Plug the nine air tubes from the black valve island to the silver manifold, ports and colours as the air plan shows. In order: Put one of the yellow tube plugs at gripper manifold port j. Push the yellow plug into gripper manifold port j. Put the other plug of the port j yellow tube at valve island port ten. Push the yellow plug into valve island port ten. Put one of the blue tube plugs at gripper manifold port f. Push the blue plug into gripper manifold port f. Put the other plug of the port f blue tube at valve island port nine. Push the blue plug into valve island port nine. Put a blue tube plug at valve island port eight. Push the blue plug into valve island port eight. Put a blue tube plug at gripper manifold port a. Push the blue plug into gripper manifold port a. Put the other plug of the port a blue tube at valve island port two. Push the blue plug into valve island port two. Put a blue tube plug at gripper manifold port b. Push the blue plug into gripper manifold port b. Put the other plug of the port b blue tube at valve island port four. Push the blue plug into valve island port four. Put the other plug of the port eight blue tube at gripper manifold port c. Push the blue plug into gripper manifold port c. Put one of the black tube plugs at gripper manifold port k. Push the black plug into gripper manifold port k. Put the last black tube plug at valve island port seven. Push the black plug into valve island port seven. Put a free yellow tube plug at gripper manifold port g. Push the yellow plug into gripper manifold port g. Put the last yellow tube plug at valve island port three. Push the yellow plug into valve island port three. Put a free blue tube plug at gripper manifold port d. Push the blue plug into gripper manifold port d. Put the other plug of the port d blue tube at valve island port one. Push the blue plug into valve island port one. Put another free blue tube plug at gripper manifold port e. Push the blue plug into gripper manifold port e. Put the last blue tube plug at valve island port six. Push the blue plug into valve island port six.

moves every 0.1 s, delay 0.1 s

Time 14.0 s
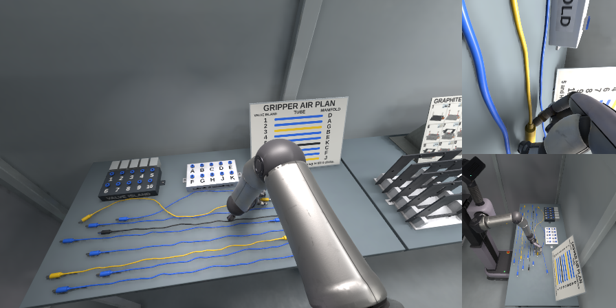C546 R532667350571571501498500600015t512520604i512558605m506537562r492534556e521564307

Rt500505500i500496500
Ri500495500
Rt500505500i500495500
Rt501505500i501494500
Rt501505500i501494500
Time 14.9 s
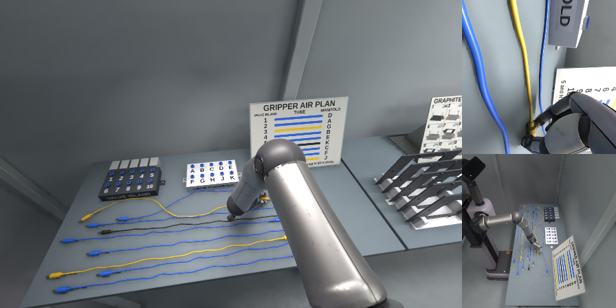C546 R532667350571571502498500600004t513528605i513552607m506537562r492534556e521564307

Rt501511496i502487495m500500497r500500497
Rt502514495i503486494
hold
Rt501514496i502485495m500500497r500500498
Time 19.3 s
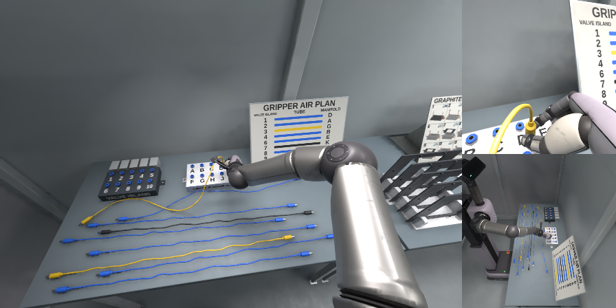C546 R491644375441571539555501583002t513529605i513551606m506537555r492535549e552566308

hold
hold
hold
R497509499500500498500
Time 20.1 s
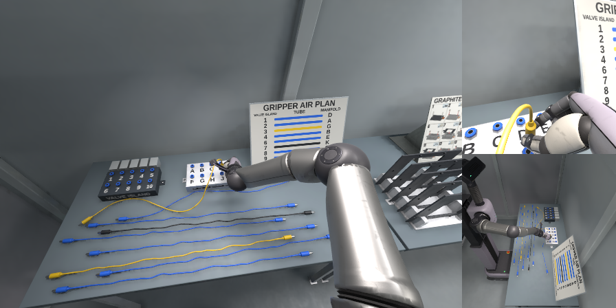C546 R490648375442572539555500583002t513529605i513551606m506537555r492535549e550569308

R499507499
R500506499
R499507499t500508498
Rt499509497i501490497m500500499r500500499
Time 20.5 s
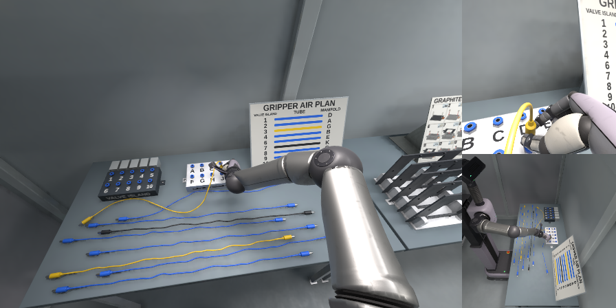C546 R490650375443572539555499583002t514529605i513551606m506537555r492535549e549571309

R499506499t499511496i501489496m500501498
Rt500512496i502488496r500501498
Rt500513496i502487496
Rt500514495i502486495m500500499
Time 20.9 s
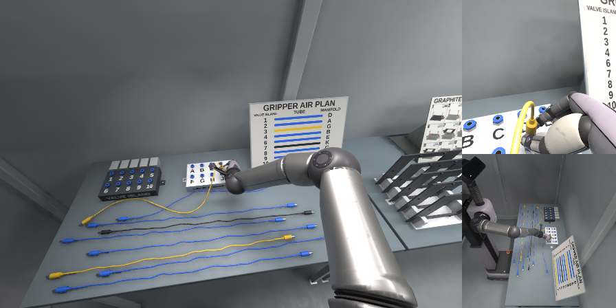C546 R489651375443572539555499583002t514529604i513550606m506538554r492535548e549572309

hold
hold
Rr500500499
hold
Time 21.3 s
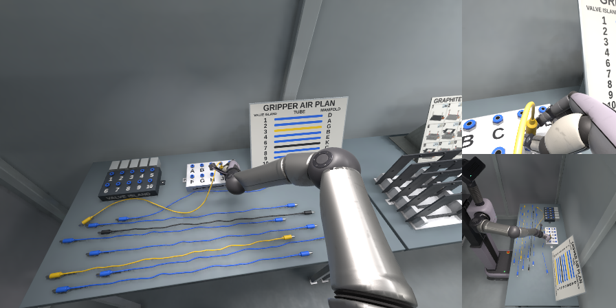C546 R490652375443572539555499583002t514529604i513550606m506538553r492536547e549572309

R499499499
R499496499
R499495500498500497500
R499496502496500494500
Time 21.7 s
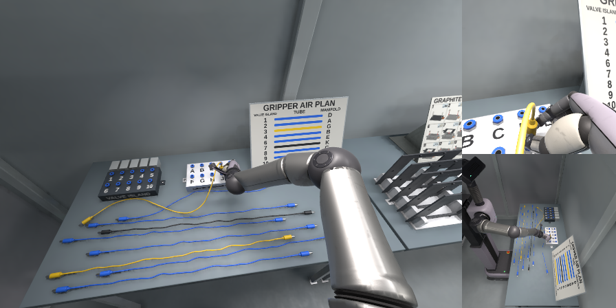C546 R490651375443572539555499583002t513529604i513550606m506538553r492536547e549571309

R499497502496500493500t501510497i502490497
R499500501t500507498i501493498r500500501
R499501500m500500501
R500503500m500500502r500499502
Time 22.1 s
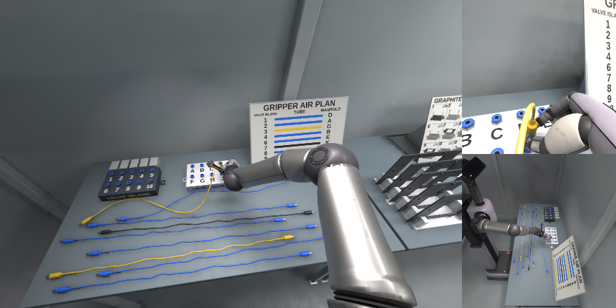C546 R490651376447577536555499583002t513529604i513550606m506538553r492536547e546569309

R500505499e502506500
R500506499
R499507499t500509497i501491497
Rt500510497i502490497m500500499
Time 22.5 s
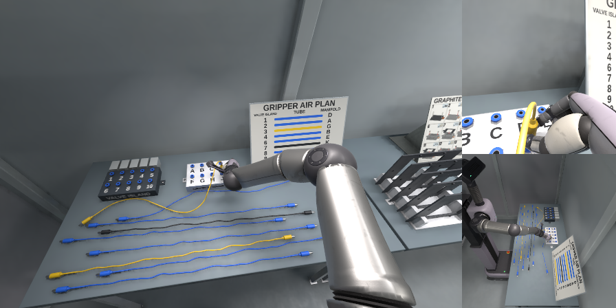C546 R490651376448577536555499583003t513529604i513550606m506538555r492535549e546570310

R499506499t500511497i502489496r500501499
Rt499512496i502487495m500500498
Rt499513496i502486495
Rr500500499
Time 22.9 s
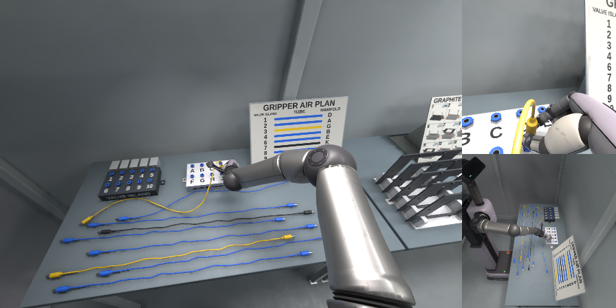C546 R490652376448577536555498583002t514529604i513550606m506538554r492536548e546570310

hold
R499503499i502486495
R499499499
R499497498
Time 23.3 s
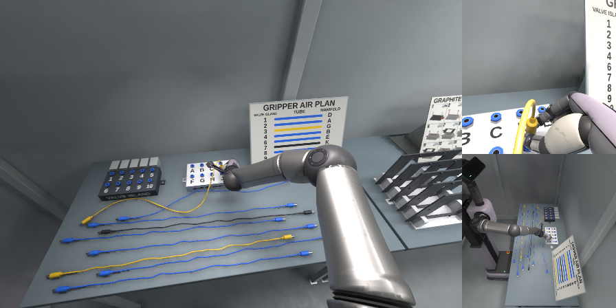C546 R490652376448577536555498583002t514529604i514550606m506538553r492536547e546570310

R499498496500500499500
R498499496
R498500496500500499500t500512496i502488496
R499501498t501511497i502489497
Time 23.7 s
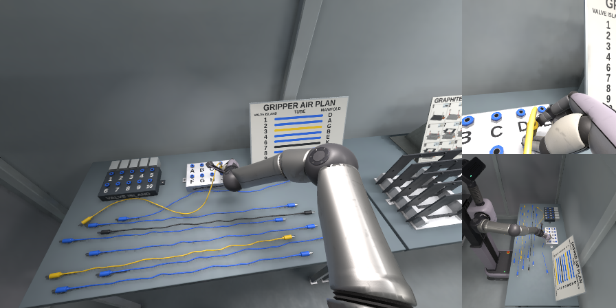C546 R490651375448578536555498583002t512529604i513550606m506538553r492536547e546569309

R499503499t501507498i501493498
R500505499m500500501r500500501
R499507499t501509497i500491497
R499507499t501510497i501490497
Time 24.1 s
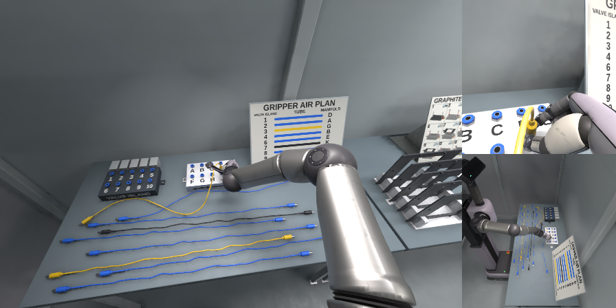C546 R489652375448578536555498583003t513528605i514550606m506538553r492536547e546569309

Rt501512496i501489496
Rt501513496i502488496m500500499r500500499
R500506500t501515495i502487495
hold
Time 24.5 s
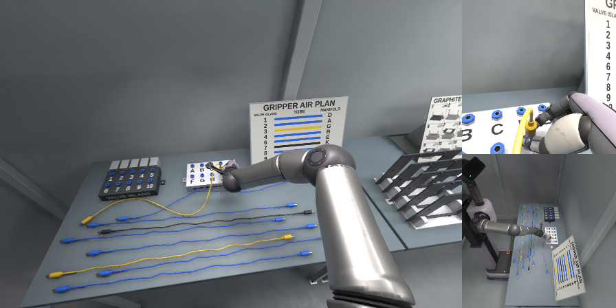C546 R489652375448577536555498583003t513528605i514549606m506538553r492536547e546570310

Rt500515495
hold
R500503499
R500500499
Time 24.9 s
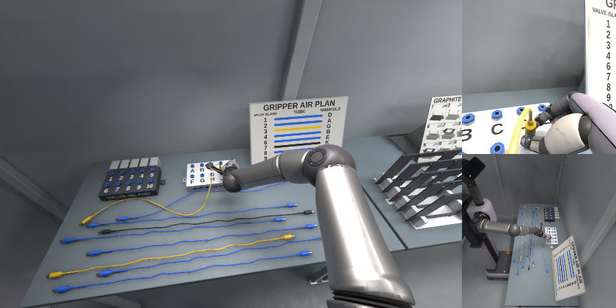C546 R489652375448577536555498583003t514528605i514549605m506538553r492536547e546570310

R499497500
R499495500
R499494500
hold
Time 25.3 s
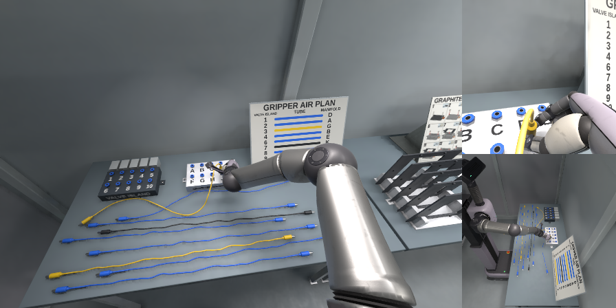C546 R489651375448578536555498583002t512528605i514549605m506538553r492536547e546569309

Rt502511497i500491498
Rt502508498i500494499
Rm500500501r500500501
Rm500500502r500500502
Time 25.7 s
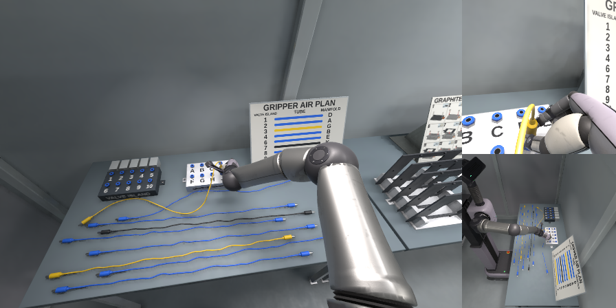C546 R489650375448578536555498583003t513529604i513551606m506538553r492536547e546568309

Ri501492497
hold
hold
R500500499
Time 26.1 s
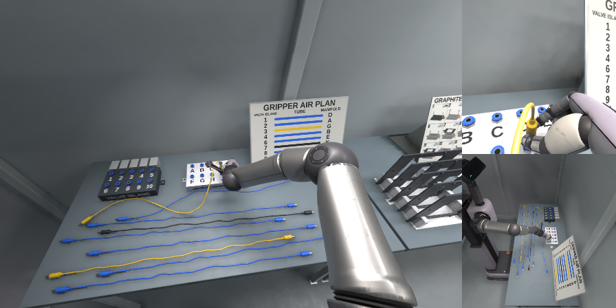C546 R489650375448578536555498583003t513529605i513551606m506538555r492536549e546568309

R500501499
R500503499
R499503499
R499504499
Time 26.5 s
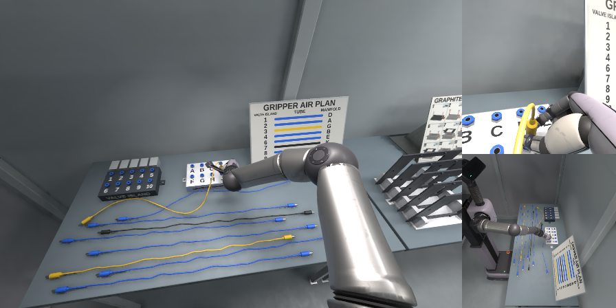C546 R490651375448578536555498583003t513529605i513551606m506538555r492536549e546569309

R499503499
hold
Ri501492498r500499500
Rt500510497i501491497
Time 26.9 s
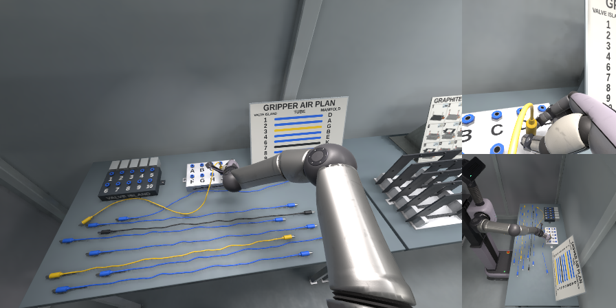C546 R489652375448578536555498583003t513529605i513551606m506538555r492536549e546569309

Rt501511497i502490497m499500499r500500499
Rt501512496i502488496
Rt501514495i502487496
Rt501515495i502486495m500500499r500501499
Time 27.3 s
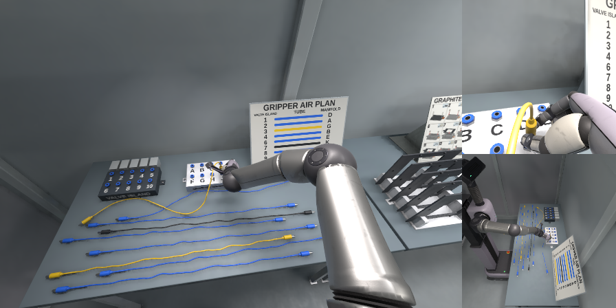C546 R489652375448578536555498583002t514529605i513550606m505538554r492536548e546569309

R500501500
Rt500514495
R501501500m500500499
R500502500
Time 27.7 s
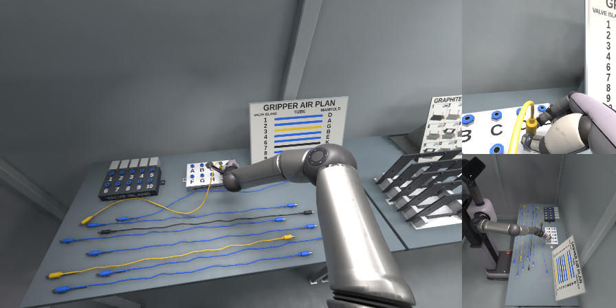C546 R490652375448578536555498583002t514529604i513550606m505538553r492536547e546569309

R500503500
R500504500
hold
hold
R500503499
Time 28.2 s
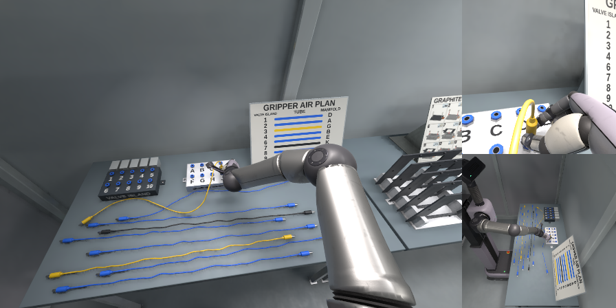C546 R490652376448578536555498583002t514529604i513550606m505538553r492536547e546570310

R500500499
R500496499
R500495500
R499494500
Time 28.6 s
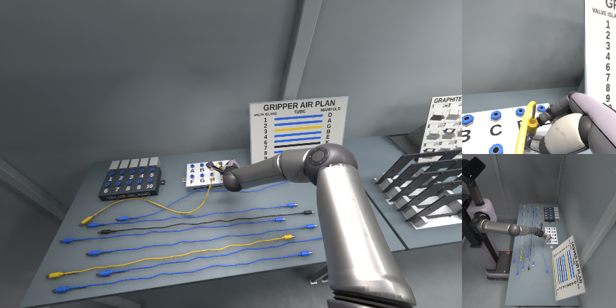C546 R490651375448578536555498583002t514529604i513550606m505538553r492536547e546569309

R498494498t500510497i502489497
R497496496t500506498i501493498m500500501
R497498496t500507498r500499501
R497499497m500500502
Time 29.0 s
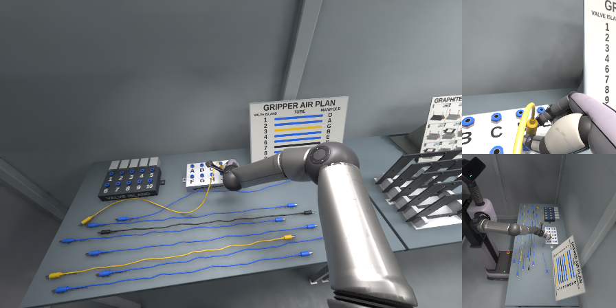C546 R490650375448578536555498583003t513529604i513551606m505538553r492536547e546568309

hold
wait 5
R499500498
hold
R499502498
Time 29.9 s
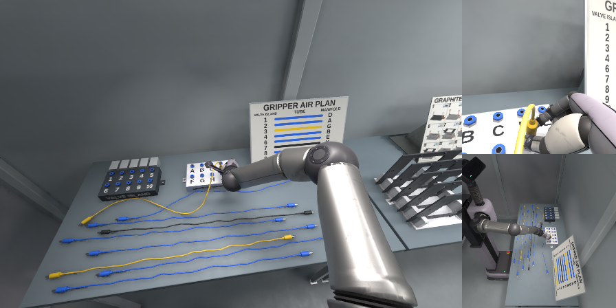C546 R489650374448578536555498583003t512529604i513551606m505538554r492536548e546568309

R499502499
R500503499
R500504499
R500504499
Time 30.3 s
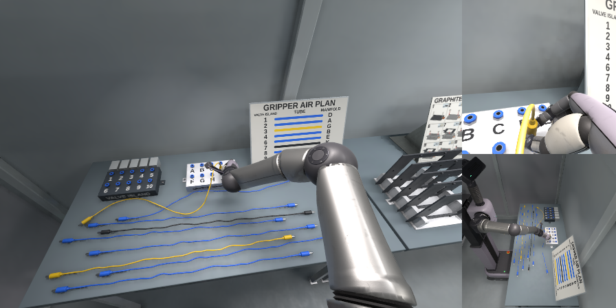C546 R489651374448578536555498583003t512529604i513551606m505538554r492536548e546569309

hold
Rt501508498i501492498m500500501r500500501
R499502499t501509497i502490497
Rt501511497i502489497m500500499r500500499
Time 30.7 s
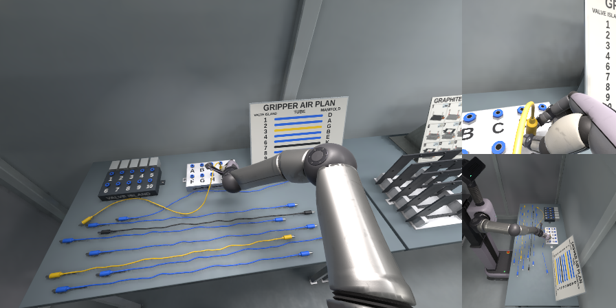C546 R489652374448578536555498583002t514529604i513551606m505538555r492536549e546569309

Rt500511496i502487496
Rt500512496i502486495m500500498
Rt500513495i502485494r500501499
hold
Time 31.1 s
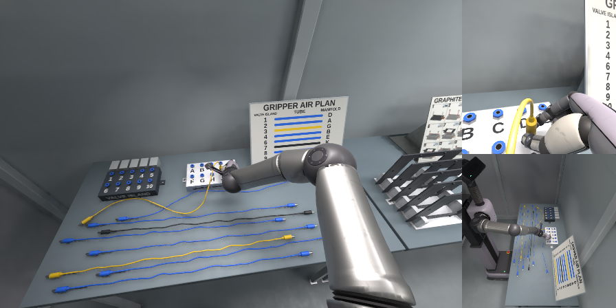C546 R489652374448578536555498583002t514530604i514551606m505538554r492536547e546569309

R499500499i501485495
hold
R499498499t501512496i501487496
R499498500t502513496i502485495
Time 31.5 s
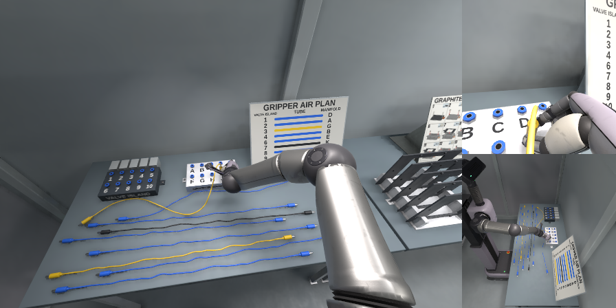C546 R489652374449578536555498583002t512530604i513551606m505538553r492536547e546569309

Rt502511497i502487496
Rt502508498i502491497
R500499500t502507498i501492497m500500501r500499501
R500499501i501492498
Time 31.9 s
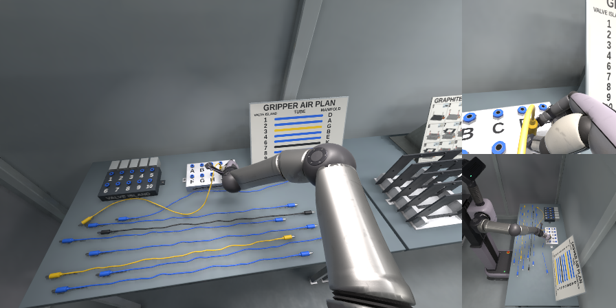C546 R489652374448578536555498583002t513529605i513551606m505537553r492536547e545569309

Rm500500502r500499502
R500499500
hold
hold
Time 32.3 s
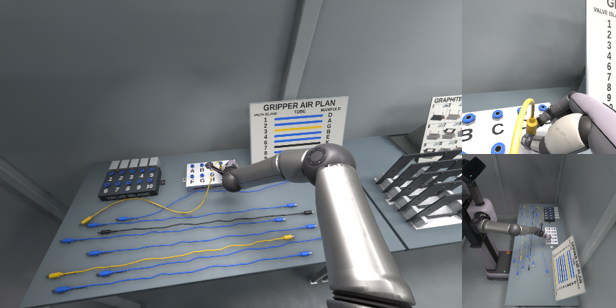C546 R489652375448578536555498583002t513529605i513551606m505537555r492535549e545569309

hold
hold
R500499499
hold
hold
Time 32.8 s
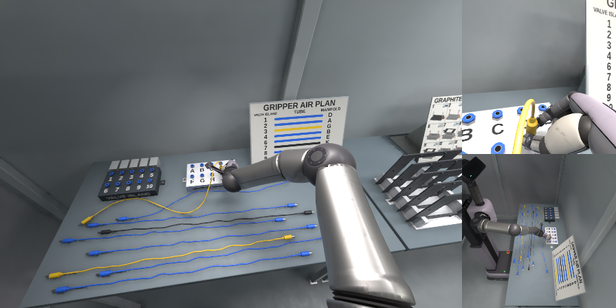C546 R489652375448578536555498583003t513529605i513551606m505537555r492535549e546569309

R500500498
R500501498
R500502498
R500503499t499507498
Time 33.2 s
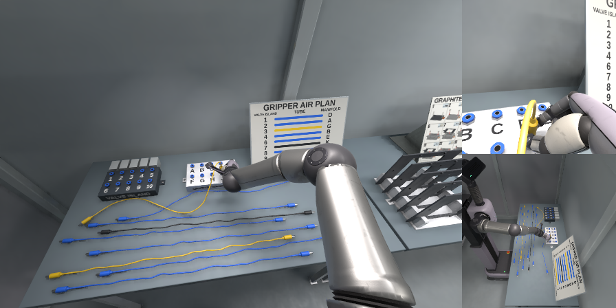C546 R489652375448578536555498583003t513529605i513551606m505537555r492535549e546569309

R499504499
R499504499i501491497
Rt500509497i502490496
Rt500510497i502489496m500500499r500500499
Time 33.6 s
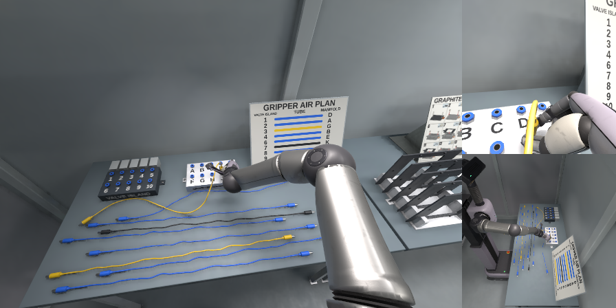C546 R489653375448578536555498583002t513529605i513551606m505537555r492535549e546570310

Rt500512496i502488496
Rt500513496i502487496m500500498r500501498
Rt500514495i502486495
hold
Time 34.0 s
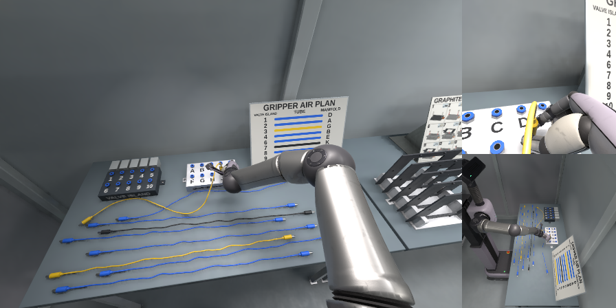C546 R489653375448578536555498583002t514529604i513550606m505538554r492536548e546570310

hold
R499501500
R499500500
hold
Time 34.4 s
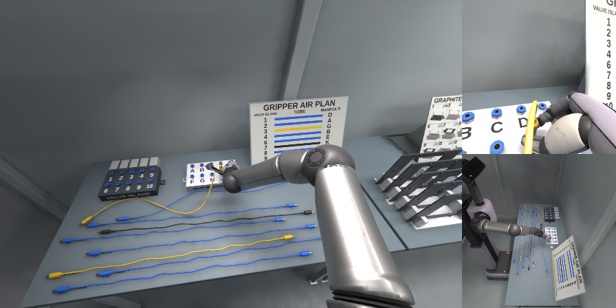C546 R489653375448578536555498583002t514529604i513550606m505538553r492536547e546570310

R500501500
R500503500
hold
R499505499
